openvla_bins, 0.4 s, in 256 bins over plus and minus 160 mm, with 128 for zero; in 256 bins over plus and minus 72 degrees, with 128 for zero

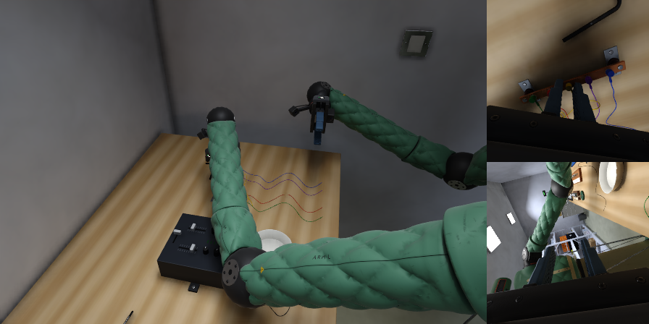R 220 -81 987, -18 70 -69, 5 71 70, 41. L -64 43 1147, 2 80 60, 75 -41 52, 17. Camera 758, -2 -81 -59

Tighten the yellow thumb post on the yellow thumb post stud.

128 128 128 128 128 128 95 128 128 128 126 69 84 40
